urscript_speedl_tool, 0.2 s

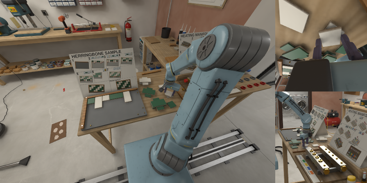R 212 501 466, 1 100 0, 86 -1 -51, 48. Base. Head -15 47. Camera 534, 0 73 68, 100 0 0

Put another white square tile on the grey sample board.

speedl(in_tool([-0.046, -0.091, -0.112, 0.04, -0.03, 0.18]), a=5)
rq_move(121)
set_base([0.000, 0.000, 0.00])
set_head([0.00, 0.00])
